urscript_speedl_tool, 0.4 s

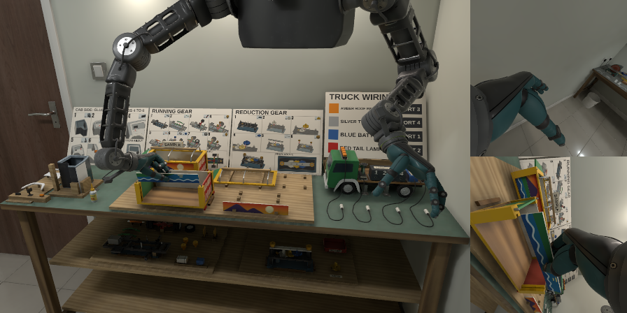R -260 500 1114, 75 66 6, 9 -19 98, 0, tips 15 39 125, 24 54 125, 7 53 125, -10 43 56. L 354 362 650, -45 67 -59, -85 -12 51, 96, tips 15 12 123, 21 -106 124, 4 -106 125, -13 -107 122. Base. Camera 642, -1 36 93, 100 3 0

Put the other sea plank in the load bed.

speedl(in_tool([0.011, -0.003, 0.010, 0.00, 0.00, 0.00]), a=5) # right
rq_move(254) # right
set_thumb([0.000, 0.000, 0.000]) # right
set_index([0.000, 0.000, 0.000]) # right
set_middle([0.000, 0.000, 0.000]) # right
set_ring([0.000, 0.000, 0.000]) # right
speedl(in_tool([0.000, 0.000, 0.000, 0.00, 0.00, 0.00]), a=5) # left
rq_move(0) # left
set_thumb([0.000, 0.000, 0.000]) # left
set_index([0.000, 0.000, 0.000]) # left
set_middle([0.000, 0.000, 0.000]) # left
set_ring([0.000, 0.000, 0.000]) # left
set_base([0.000, 0.000, 0.000])
